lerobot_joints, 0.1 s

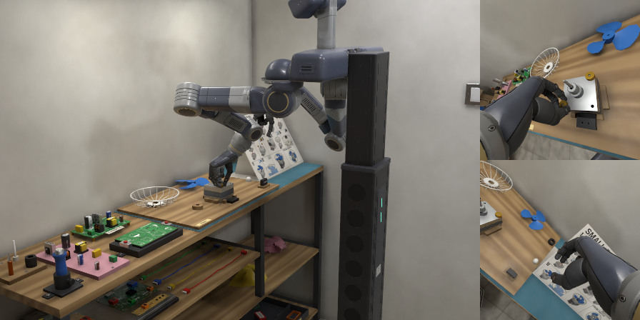R joints 68 41 -60 128 43 -101 13, 406 -236 1042, 0 0 -100, 98 21 0, 29, tips 15 25 124, 24 69 125, 6 69 125, -10 41 66, -21 39 59. L joints 14 87 -121 111 47 -88 137, 402 83 909, 0 0 -100, -88 -47 0, 5, tips 24 -37 123, 26 -61 125, 5 -52 123, -9 -40 58, -21 -40 53. Torso joints 637. Base. Camera -679 1646 1476, 52 -82 -24, -85 -53 -2
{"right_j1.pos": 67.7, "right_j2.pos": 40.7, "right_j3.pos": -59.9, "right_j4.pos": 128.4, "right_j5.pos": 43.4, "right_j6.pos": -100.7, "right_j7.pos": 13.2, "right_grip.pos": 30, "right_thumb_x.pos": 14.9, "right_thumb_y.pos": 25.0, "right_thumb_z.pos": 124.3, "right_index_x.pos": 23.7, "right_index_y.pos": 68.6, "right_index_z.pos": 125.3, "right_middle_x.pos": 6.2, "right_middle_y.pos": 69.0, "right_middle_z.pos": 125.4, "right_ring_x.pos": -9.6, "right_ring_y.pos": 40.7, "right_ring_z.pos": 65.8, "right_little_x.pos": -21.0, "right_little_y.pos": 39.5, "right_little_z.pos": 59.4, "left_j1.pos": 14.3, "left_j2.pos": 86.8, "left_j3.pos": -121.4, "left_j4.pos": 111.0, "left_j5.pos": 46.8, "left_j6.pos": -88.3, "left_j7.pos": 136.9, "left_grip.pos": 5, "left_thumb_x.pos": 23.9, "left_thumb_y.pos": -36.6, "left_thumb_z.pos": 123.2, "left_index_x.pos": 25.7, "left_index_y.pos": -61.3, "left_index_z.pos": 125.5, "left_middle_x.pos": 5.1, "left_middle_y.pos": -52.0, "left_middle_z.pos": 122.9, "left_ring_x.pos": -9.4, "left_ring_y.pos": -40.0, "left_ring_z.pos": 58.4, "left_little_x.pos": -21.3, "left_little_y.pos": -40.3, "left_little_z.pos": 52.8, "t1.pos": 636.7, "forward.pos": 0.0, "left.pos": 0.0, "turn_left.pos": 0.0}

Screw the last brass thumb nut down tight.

{"right_j1.pos": 67.5, "right_j2.pos": 41.0, "right_j3.pos": -59.7, "right_j4.pos": 128.1, "right_j5.pos": 43.6, "right_j6.pos": -100.8, "right_j7.pos": 13.3, "right_grip.pos": 30, "right_thumb_x.pos": 15.0, "right_thumb_y.pos": 25.2, "right_thumb_z.pos": 124.4, "right_index_x.pos": 23.6, "right_index_y.pos": 68.1, "right_index_z.pos": 126.0, "right_middle_x.pos": 6.2, "right_middle_y.pos": 69.4, "right_middle_z.pos": 125.4, "right_ring_x.pos": -9.6, "right_ring_y.pos": 40.8, "right_ring_z.pos": 65.4, "right_little_x.pos": -21.7, "right_little_y.pos": 39.5, "right_little_z.pos": 59.5, "left_j1.pos": 17.6, "left_j2.pos": 90.0, "left_j3.pos": -124.9, "left_j4.pos": 114.4, "left_j5.pos": 40.8, "left_j6.pos": -79.0, "left_j7.pos": 128.9, "left_grip.pos": 0, "left_thumb_x.pos": 12.1, "left_thumb_y.pos": -52.0, "left_thumb_z.pos": 117.3, "left_index_x.pos": 22.2, "left_index_y.pos": -50.5, "left_index_z.pos": 122.0, "left_middle_x.pos": 6.1, "left_middle_y.pos": -55.1, "left_middle_z.pos": 123.5, "left_ring_x.pos": -10.4, "left_ring_y.pos": -41.0, "left_ring_z.pos": 57.3, "left_little_x.pos": -21.2, "left_little_y.pos": -40.9, "left_little_z.pos": 51.4, "t1.pos": 635.7, "forward.pos": 0.1, "left.pos": -0.1, "turn_left.pos": 0.0}
